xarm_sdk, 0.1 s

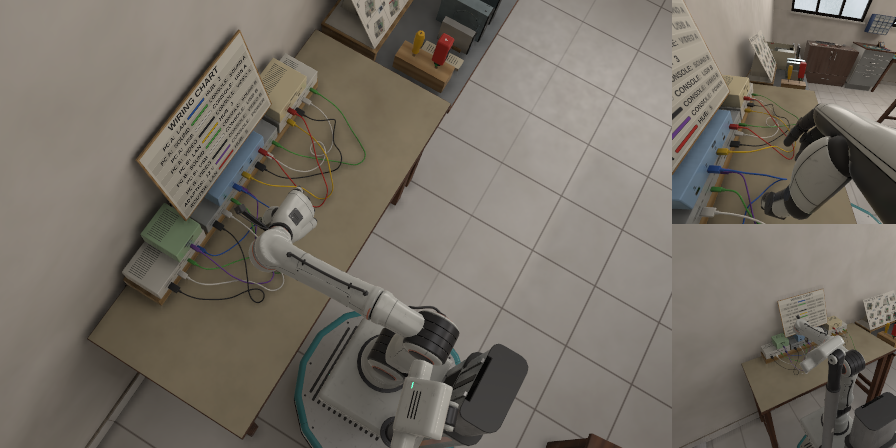R 528 -152 215, 43 -11 -89, -26 -96 -1, 60, tips 21 11 177, 21 122 178, 9 62 105, -14 57 94, -30 55 85. Base. Camera 137 379 1973, 12 -31 -94, -86 -51 6
arm.set_servo_cartesian([528.4, -152.1, 215.4, -179.5, -26.7, -15.6])
arm.set_gripper_position(374)
arm.move_thumb(21.1, 10.8, 176.5)
arm.move_index(21.2, 122.3, 177.8)
arm.move_middle(9.0, 61.8, 105.0)
arm.move_ring(-14.1, 56.7, 94.2)
arm.move_little(-30.2, 55.1, 84.7)
base.move(0.0, 0.0, 0.0)

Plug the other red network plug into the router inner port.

finish()
